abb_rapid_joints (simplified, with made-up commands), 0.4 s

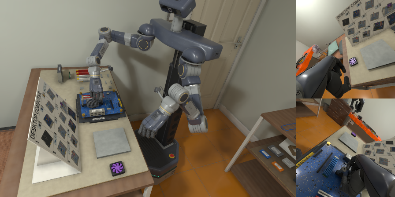R joints 49 85 -105 95 108 -44 -40, 464 -111 77, 0 0 -100, 27 96 0, 10, tips 18 30 107, 18 65 108, 7 44 74, -10 40 66, -21 39 59. L joints 72 45 -46 116 46 -102 5, 432 353 182, 0 0 -100, -100 0 0, 4, tips 18 -33 107, 18 -61 108, 6 -43 74, -10 -40 66, -21 -39 59. Torso joints 538. Base. Camera 836 772 797, -54 -61 -58, -80 58 14
T_ROB_R: MoveAbsJ [49.3,85.4,-105.2,94.6,107.5,-44.1,-40.1], v10, fine, tool0;
T_ROB_R: g_MoveTo 9.7;
T_ROB_R: Set_thumb [18.0,29.6,106.6];
T_ROB_R: Set_index [17.8,65.0,107.7];
T_ROB_R: Set_middle [6.6,43.6,74.0];
T_ROB_R: Set_ring [-9.8,39.8,65.7];
T_ROB_R: Set_little [-21.0,39.4,59.4];
T_ROB_L: MoveAbsJ [71.6,44.9,-46.0,115.9,46.4,-101.7,4.5], v10, fine, tool0;
T_ROB_L: g_MoveTo 3.6;
T_ROB_L: Set_thumb [17.8,-33.3,106.8];
T_ROB_L: Set_index [17.9,-61.0,108.3];
T_ROB_L: Set_middle [5.8,-42.9,73.7];
T_ROB_L: Set_ring [-9.7,-39.9,66.0];
T_ROB_L: Set_little [-21.0,-39.1,59.2];
Set_torso [538.4];
Set_base [0.0,0.0,0.0];

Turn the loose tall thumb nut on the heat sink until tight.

T_ROB_R: MoveAbsJ [47.3,86.7,-107.1,98.5,103.9,-40.4,-33.2], v60, fine, tool0;
T_ROB_R: g_MoveTo 8.9;
T_ROB_R: Set_thumb [18.0,30.2,106.4];
T_ROB_R: Set_index [17.7,64.0,107.5];
T_ROB_R: Set_middle [6.6,43.4,73.6];
T_ROB_R: Set_ring [-9.9,40.3,65.5];
T_ROB_R: Set_little [-20.7,39.4,59.5];
T_ROB_L: MoveAbsJ [72.0,44.6,-46.1,116.1,46.4,-101.7,4.2], v10, fine, tool0;
T_ROB_L: g_MoveTo 3.4;
T_ROB_L: Set_thumb [17.7,-33.4,106.8];
T_ROB_L: Set_index [17.9,-60.4,108.2];
T_ROB_L: Set_middle [5.7,-43.1,74.1];
T_ROB_L: Set_ring [-9.8,-40.0,65.6];
T_ROB_L: Set_little [-20.5,-39.5,58.4];
Set_torso [539.6];
Set_base [0.1,-0.4,0.0];
